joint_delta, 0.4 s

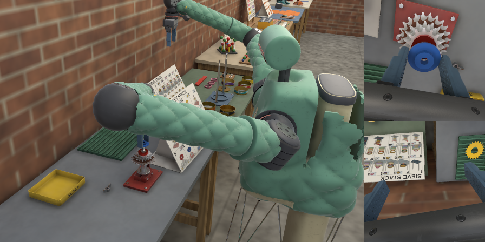R joints 143 77 -116 104 -73 112 -153, 609 -591 1261, 0 0 -100, 0 100 0, 110. L joints 119 36 -115 128 104 -71 75, 568 58 1006, 0 0 -100, 17 99 0, 45. Torso joints 617. Base. Camera 188 1299 1738, 16 -88 -44, -98 -20 4

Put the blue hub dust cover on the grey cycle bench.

R499500499501499499501500 L511545491502503484458491 T502 B500500500
